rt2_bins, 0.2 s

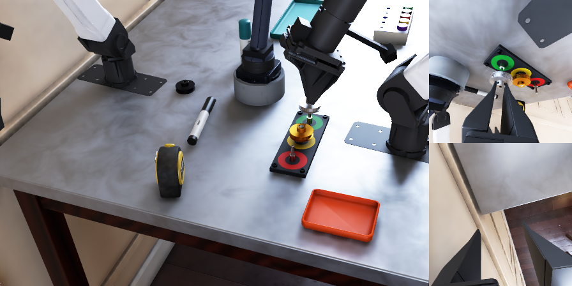R 399 -300 969, -5 -3 -100, -2 100 -3, 75. L 70 135 916, 27 -42 -87, 84 54 0, 15. Camera 814 394 1423, -67 -42 -61, -48 88 -8

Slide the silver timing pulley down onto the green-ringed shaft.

0 128 128 128 128 128 128 0 128 128 127 128 128 128 212
